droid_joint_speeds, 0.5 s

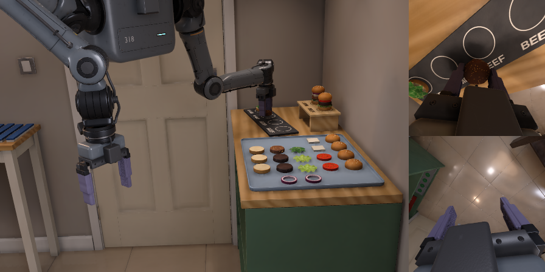R joints -46 123 10 122 -44 0 138, 353 -402 1046, 0 0 -100, 0 -100 0, 94. L joints -4 14 72 86 45 -101 -113, 83 693 917, 0 -1 -100, 8 -100 1, 51. Torso joints 584. Base. Camera 1095 -907 1460, -62 71 -33, 76 64 -6

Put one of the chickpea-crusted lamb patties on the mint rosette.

[0.00, 0.00, 0.00, 0.00, 0.00, 0.00, 0.00, 0.00, 0.11, 0.54, 0.53, -0.77, -0.31, 0.27, -0.14, 0.47, 0.000, 0.000, 0.000, 0.000]
